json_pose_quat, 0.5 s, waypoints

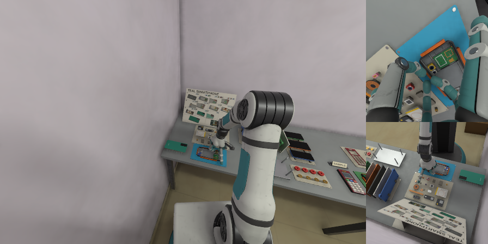R 528 -76 21, 0 0 -100, 26 97 0, 16, tips 0 -16 133, 112 -36 130, 9 13 133, -9 13 132, -111 -36 130. Base. Camera 24 184 780, 73 -2 -69, -3 -100 0
{"arm": {"position": [0.528, -0.076, 0.021], "rotation": [0.001, -0.131, -0.991, 0.001], "gripper": 0.016, "thumb": [0.000, -0.016, 0.133], "index": [0.112, -0.036, 0.130], "middle": [0.009, 0.013, 0.133], "ring": [-0.009, 0.013, 0.132], "little": [-0.111, -0.036, 0.130]}, "base": [0.000, 0.000, 0.000]}

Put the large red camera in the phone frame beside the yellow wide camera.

{"arm": {"position": [0.592, -0.080, 0.021], "rotation": [0.001, -0.147, -0.989, 0.001], "gripper": 0.019, "thumb": [0.000, -0.018, 0.132], "middle": [0.010, 0.014, 0.132], "ring": [-0.010, 0.014, 0.132], "little": [-0.113, -0.036, 0.130]}, "base": [-0.001, 0.000, 0.000]}
